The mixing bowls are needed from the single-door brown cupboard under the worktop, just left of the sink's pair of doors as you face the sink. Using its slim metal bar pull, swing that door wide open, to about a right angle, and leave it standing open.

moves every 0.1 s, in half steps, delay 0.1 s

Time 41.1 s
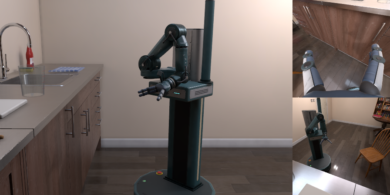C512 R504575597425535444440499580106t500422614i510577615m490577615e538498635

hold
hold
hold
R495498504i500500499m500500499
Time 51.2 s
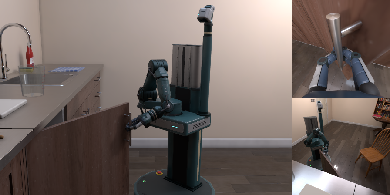C512 R481613587414538464461500592000t500502617i510489616m490494619e517544640

R589500440t500523484m500481488
R587500436t500523484i500487491m500481487
R584500433i500486489
R581500431e543540448
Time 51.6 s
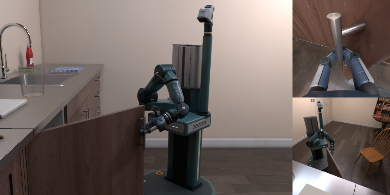C512 R498613572414538465462500592000t500504618i510488618m490494620e526549629

R580500428t500522482
R573500431i500487490
R566500436t500523482
R555500448
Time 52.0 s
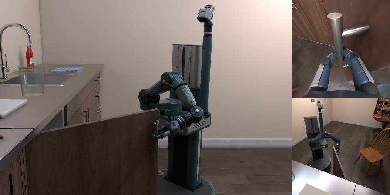C512 R512613556414538465462500593000t500505618i510488617m490494620e534557617

R546500459
R535498479t500522481
R525498496
hold
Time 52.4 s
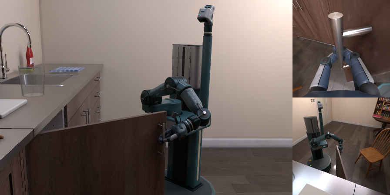C512 R517613547414538465462500593000t500506618i510489617m490494620e539562609

hold
R523500497t500518487i500490493m500485491
R528500486500496500500t500505497i500497498m500495497
R535498474500494500500t500499500i500501500m500501500
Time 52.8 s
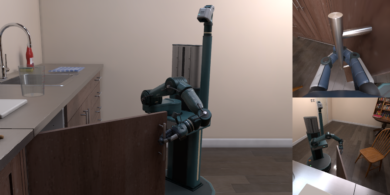C512 R518613546414538465462500592000t500506618i510489618m490495621e539562608

R539498467500494500500t500498499i500502500m500502499
R539498460500492500500t500498499i500502500m500502499
R541498456498492499500t500497499i500505500m500504499e524528474
R543498448497490501500t500486502i500520504m500514502
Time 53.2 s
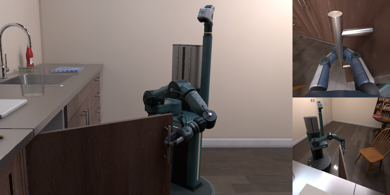C512 R523613537415538462459499591000t500502618i510490618m490497621e543566603

R548498440498486503500t500472503i500535504m500520502
R554498434497482505500t500458502i500539505m500532503
R550498432495478504500t500466503i500535505m500535501
R547498430495472504500t500472501i500537500m500537497
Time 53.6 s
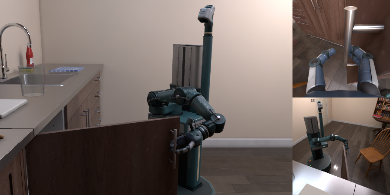C512 R532613523418535454450499587035t500473621i510521622m490523624e549572596

R548498428495468504500t500475501i500532500m500540494
R550498427496466502500t500476501i500526500m500532496e516528484
R551498430496464502500t500474494i500524495m500523494
R549498438495462504500t500475488i500527486m500518490
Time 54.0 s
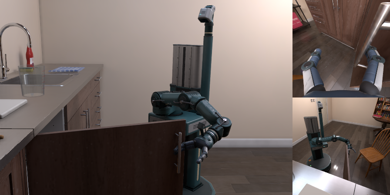C512 R543613506430532436432500574106t500441623i510561622m490567620e553578591

R542498446495462504500t500473481i500533475m500520485
R533498450495466504500t500477481i500524482m500520484
R527496453495470502500m500513489e498508487
R521498455495474502500m500508493e500508484
